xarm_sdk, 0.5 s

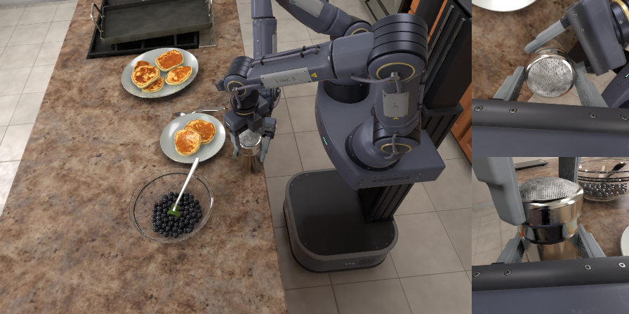R 437 158 43, 33 92 -21, 94 -34 0, 67. L 436 151 108, -6 -4 -100, -84 -53 7, 72. Camera 487 759 835, -1 -60 -80, -99 9 -5
right.set_servo_cartesian([437.3, 158.0, 43.2, -179.7, -77.9, 69.9])
right.set_gripper_position(520)
left.set_servo_cartesian([435.5, 150.8, 108.1, 176.2, -0.1, -57.8])
left.set_gripper_position(554)

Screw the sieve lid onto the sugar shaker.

right.set_servo_cartesian([438.3, 158.2, 43.5, -179.5, -77.9, 69.6])
right.set_gripper_position(443)
left.set_servo_cartesian([434.4, 149.9, 105.4, 175.9, -1.2, -68.9])
left.set_gripper_position(479)
